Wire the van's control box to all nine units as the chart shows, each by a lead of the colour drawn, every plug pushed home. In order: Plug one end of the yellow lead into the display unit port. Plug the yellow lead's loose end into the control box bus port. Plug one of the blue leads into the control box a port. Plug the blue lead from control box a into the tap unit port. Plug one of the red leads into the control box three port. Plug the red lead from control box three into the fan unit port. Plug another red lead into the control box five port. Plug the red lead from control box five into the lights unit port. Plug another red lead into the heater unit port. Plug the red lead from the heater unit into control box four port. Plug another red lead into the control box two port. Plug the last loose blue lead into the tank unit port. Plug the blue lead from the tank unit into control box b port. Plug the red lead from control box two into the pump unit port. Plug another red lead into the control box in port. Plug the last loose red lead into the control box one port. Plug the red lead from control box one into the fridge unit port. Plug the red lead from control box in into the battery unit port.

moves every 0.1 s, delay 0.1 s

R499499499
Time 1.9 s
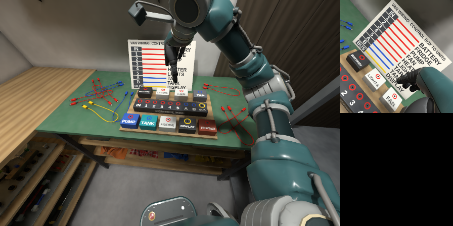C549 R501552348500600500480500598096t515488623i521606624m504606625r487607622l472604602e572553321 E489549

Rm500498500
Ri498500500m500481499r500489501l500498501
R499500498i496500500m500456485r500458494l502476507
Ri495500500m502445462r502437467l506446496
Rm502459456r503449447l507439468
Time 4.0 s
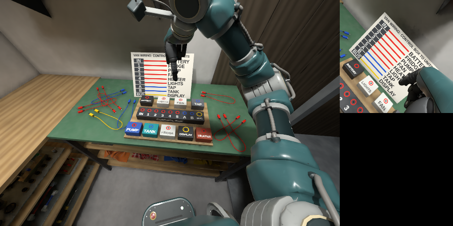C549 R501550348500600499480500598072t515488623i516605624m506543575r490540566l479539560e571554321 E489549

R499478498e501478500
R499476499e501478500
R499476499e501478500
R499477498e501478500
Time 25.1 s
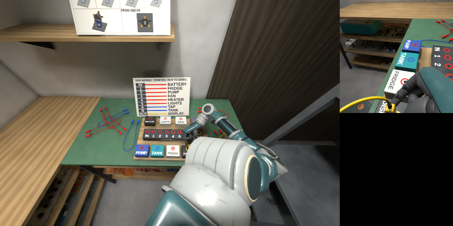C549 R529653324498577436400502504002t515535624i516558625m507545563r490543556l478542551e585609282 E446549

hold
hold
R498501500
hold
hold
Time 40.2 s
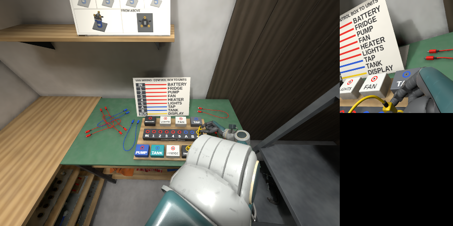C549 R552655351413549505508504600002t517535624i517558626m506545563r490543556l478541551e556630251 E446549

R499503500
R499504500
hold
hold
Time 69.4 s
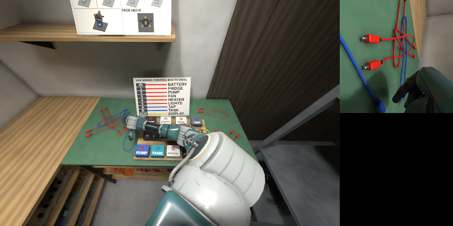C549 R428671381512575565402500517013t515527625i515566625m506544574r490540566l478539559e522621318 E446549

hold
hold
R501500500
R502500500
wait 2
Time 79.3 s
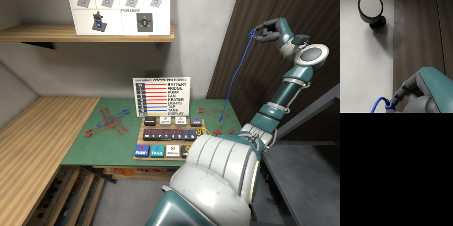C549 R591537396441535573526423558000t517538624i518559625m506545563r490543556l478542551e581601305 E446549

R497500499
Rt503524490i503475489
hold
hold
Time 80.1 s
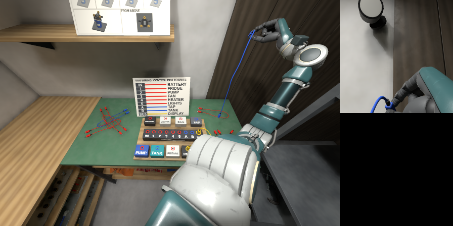C549 R591537396441535573526423558000t518537624i516558625m506545562r490543556l478542551e581601304 E446549

hold
hold
hold
hold
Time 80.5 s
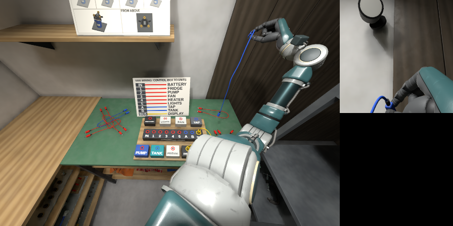C549 R591537396441535573526423558000t518537624i516558625m506545562r490543556l478542551e581601304 E446549

hold
Rt501525490i505476489
hold
hold
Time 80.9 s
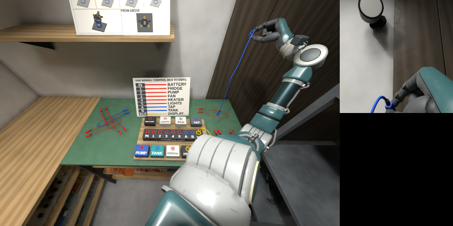C549 R591537396441535573526423558000t518537624i516558625m506545562r490543556l478542551e581601304 E446549

hold
hold
hold
hold
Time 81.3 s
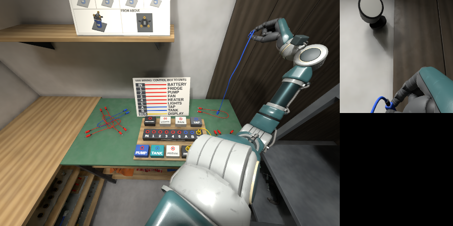C549 R591537396441535573526423558000t517537625i516558625m506545562r490543556l478542551e581601304 E446549

hold
hold
hold
Rt501524489
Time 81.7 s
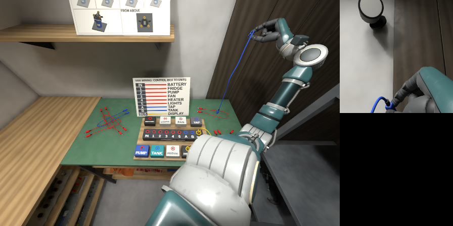C549 R591537396441535573526423558000t517537625i516558625m506545562r490543556l478542551e581601304 E446549

hold
hold
hold
hold
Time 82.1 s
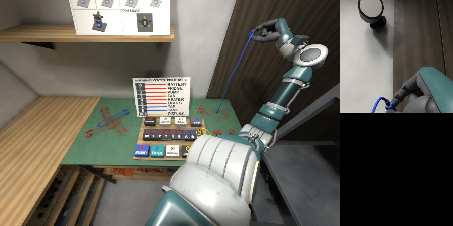C549 R591537396441535573526423558000t517537624i516558625m506545562r490543556l478542551e581601304 E446549

hold
hold
hold
hold
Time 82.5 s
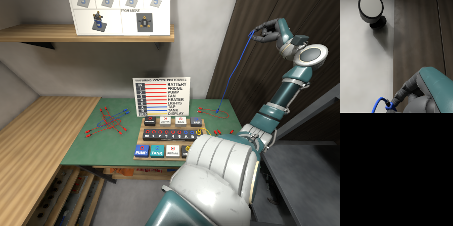C549 R591537396441535573526423558000t516537624i516558625m506545562r490543556l478542551e581601304 E446549

hold
hold
hold
hold
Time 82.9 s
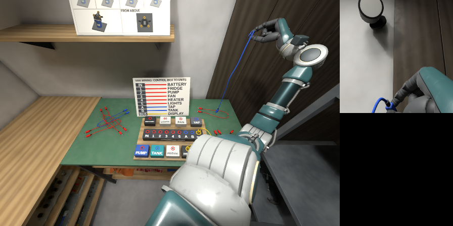C549 R591537396441535573526423558000t516537624i516558625m506545562r490543556l478542551e581601304 E446549

hold
hold
hold
hold
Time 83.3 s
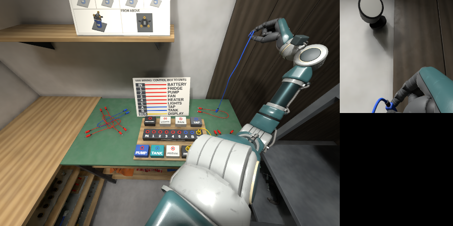C549 R591537396441535573526423558000t516537624i516558625m506545562r490543556l478542551e581601304 E446549

hold
hold
hold
hold
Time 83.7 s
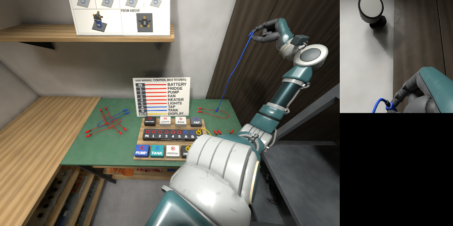C549 R591537396441535573526423558000t515537624i516558625m506545562r490543556l478542551e581601304 E446549

hold
hold
hold
hold
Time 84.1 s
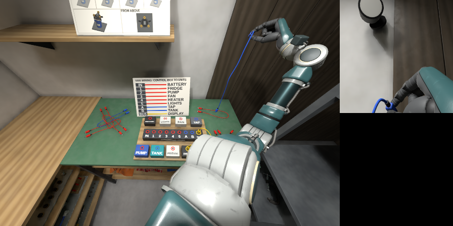C549 R591537396441535573526423558000t515537624i516558625m506545562r490543556l478542551e581601304 E446549

hold
hold
hold
hold
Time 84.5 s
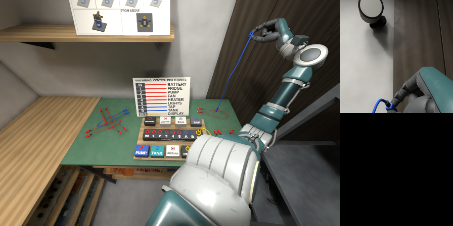C549 R591537396441535573526423558000t515537624i516558625m506545562r490543556l478542551e581601304 E446549

hold
hold
hold
hold
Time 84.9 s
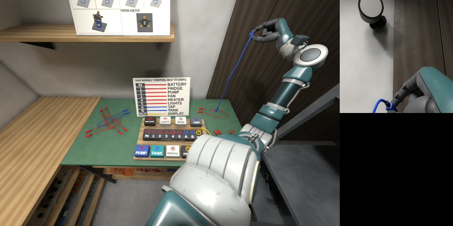C549 R591537396441535573526423558000t515537624i516558625m506545562r490543556l478542551e581601304 E446549

hold
hold
hold
hold
hold
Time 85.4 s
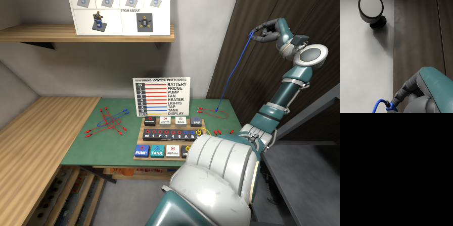C549 R591537396441535573526423558000t515537624i516558625m506545562r490543556l478542551e581601304 E446549

hold
hold
hold
hold
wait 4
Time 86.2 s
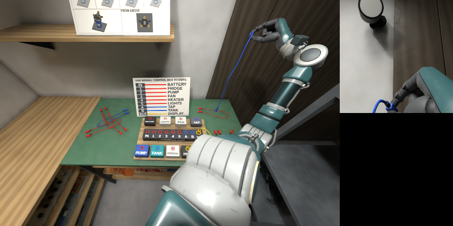C549 R591537396441535573526423558000t514537624i516558625m506545562r490543556l478542551e581601304 E446549

hold
hold
hold
hold
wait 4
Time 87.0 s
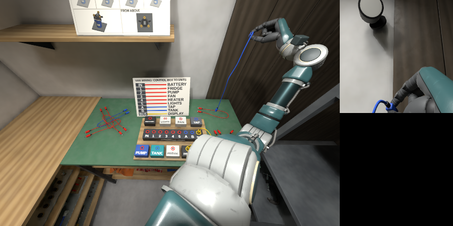C549 R591537396441535573526423558000t514537624i516558625m506545562r490543556l478542551e581601304 E446549

Rt505524490i505475488
hold
hold
hold
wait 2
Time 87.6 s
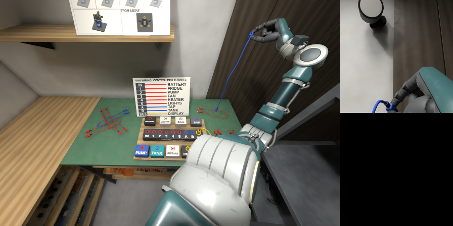C549 R591537396441535573526423558000t514537624i516558625m506545562r490543556l478542551e581601304 E446549

hold
hold
hold
hold
R512504503498502497500
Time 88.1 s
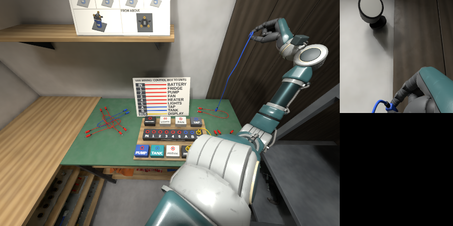C549 R591537396441535573526423558000t514537624i516558625m506545562r490543556l478542551e581601304 E446549

R526509507496504494500
R534518508493504491500
R534527507490502490500t506524490i505476489e515482497
R519537500487499489500
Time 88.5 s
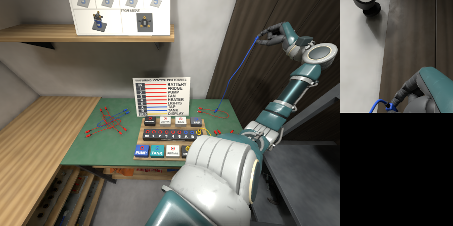C549 R603544399448546572521425563000t515537624i516558625m506545562r490543556l478542551e584597305 E446549

R499543492486497489500
R482543487485496490500
R472541485484495490500
R468539484485493491500
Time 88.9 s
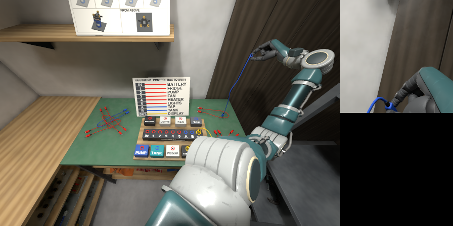C549 R602563395454568557507439579000t517537624i516558625m506545562r490543556l478542551e587597298 E446549

R466538483486491492500
R465537483486489493500
R465536483487487494500
R464535482487487495500t502524490
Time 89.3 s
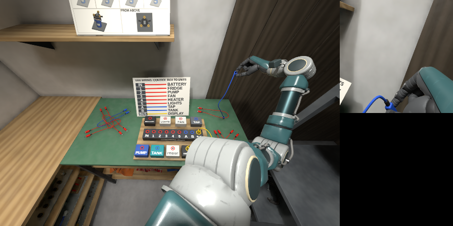C549 R588580387456583535489457589000t517537624i516558625m506545562r490543556l478542551e588601291 E446549

R463534482487487496500
R463533481487487497500
R462532481486487497500
R461531481485487498500e502498496
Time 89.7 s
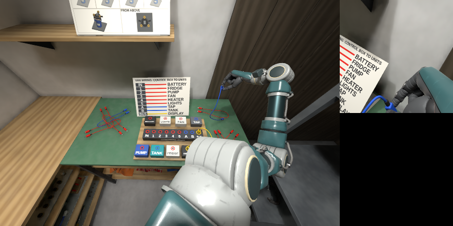C549 R572596378457590509469476592000t517537624i516558625m506545562r490543556l478542551e588604286 E446549

R460530481485488499500
R459529480485488500500
R459529479485489501500
R460530479485489503500
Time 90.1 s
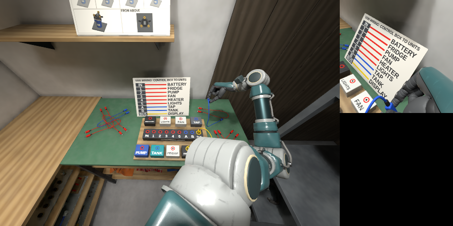C549 R555609368459589481452497588000t517537624i516558625m506545562r490543556l478542551e588604284 E446549

R461532480485490505500t501524490
R463535481486490507500
R465538483487490508500
R470542485487491509500
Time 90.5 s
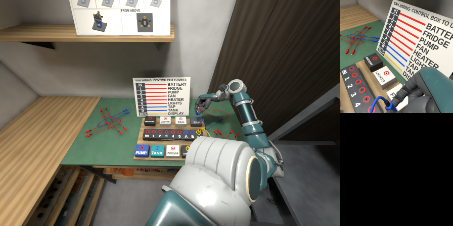C549 R539624359457579456438510578000t516537624i516558625m506545562r490543556l478542551e585608285 E446549

R475547487487493511500
R483551490489497513500
R489550493491500514500
R494540496494502511500
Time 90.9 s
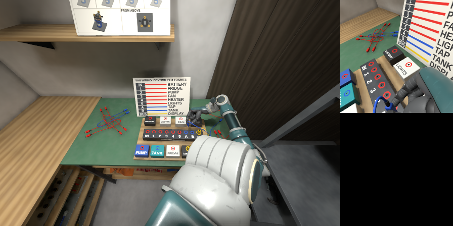C549 R529644353449561439430512570000t516537624i516558625m506545562r490543556l478542551e578615285 E446549

R498526498497503508500
R500512498499503504500
hold
R499500500
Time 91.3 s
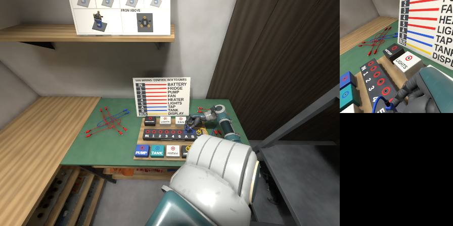C549 R528654352441552438431508572000t516537624i516558625m506545562r490543556l478542551e572620285 E446549

R499500500
hold
R500499499501500500500
R500499499503500502500
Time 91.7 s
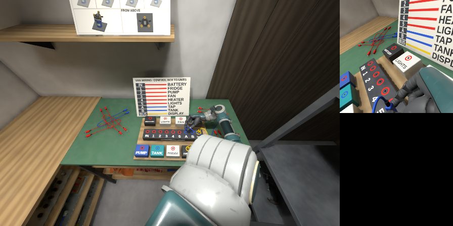C549 R528654353441552438432508572000t516537624i516558625m506545562r490543556l478542551e572620285 E446549

R501499499505500504500
R502503500506500505500
R501506500506500504500
R500505499504500503500
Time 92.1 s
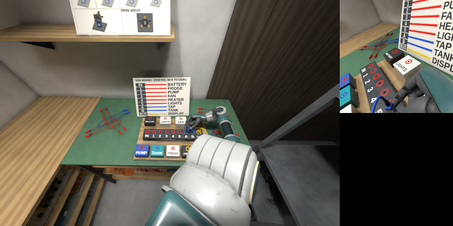C549 R529655353438553442431499573000t516537624i516558625m506545562r490543556l478542551e571621284 E446549

R500503499
R500503499
R499504499
hold
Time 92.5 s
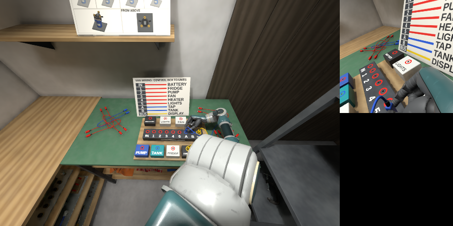C549 R529657353437553443431496573000t516537624i516558625m506545562r490543556l478542551e570622284 E446549

hold
Rt501524490i505475488
hold
hold
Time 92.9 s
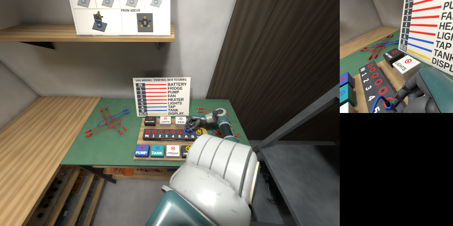C549 R529657353437553443431496573000t516537624i516558625m506545562r490543556l478542551e570622284 E446549

hold
hold
R499501499503500499500
R499502498505500499500
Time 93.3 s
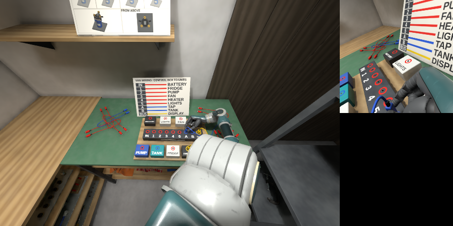C549 R529657353437554444431496573000t516537624i516558625m506545562r490543556l478542551e570622284 E446549

R500502497504500500500
R500503498
R499504499
R499505499
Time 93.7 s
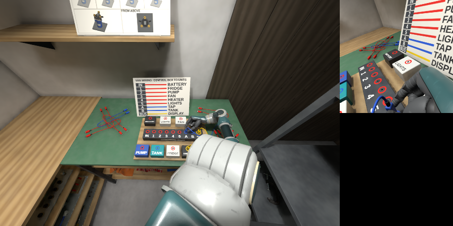C549 R529658353437556446431492572000t516537624i516558625m506545562r490543556l478542551e569623283 E446549

R499504499
R499504499
R499505499
R499506498t499524490
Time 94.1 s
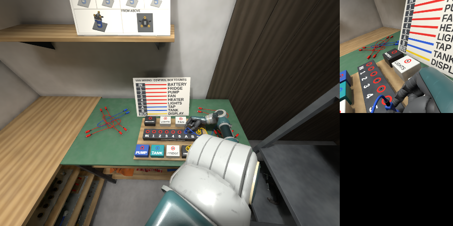C549 R529659353437556446431492572000t517537624i516557625m506545562r490543556l478542551e569623283 E446549

R499506498
R499507498
R499507498
R499507498
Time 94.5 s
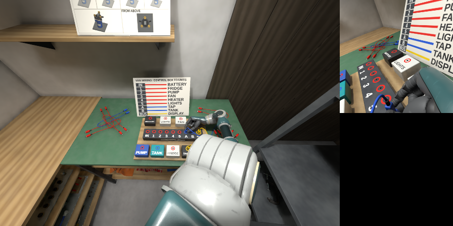C549 R529660353437556447431492572000t517537624i516557625m506545562r490543556l478542551e569623284 E446549

R499506498
hold
hold
R499502498t498512496i502487495
R499499498t499500500i500499500
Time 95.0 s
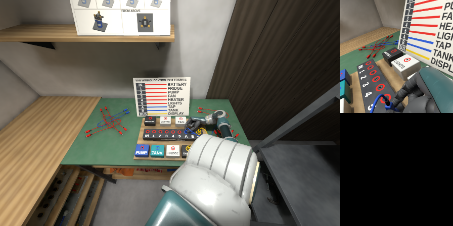C549 R529661353437556446431492572000t517537624i516557625m506545562r490543556l478542551e569623284 E446549

Rt500499500i500501500
R500499499t501499500i500501500
R505493503t500498500i500502500
R510483507t500498500
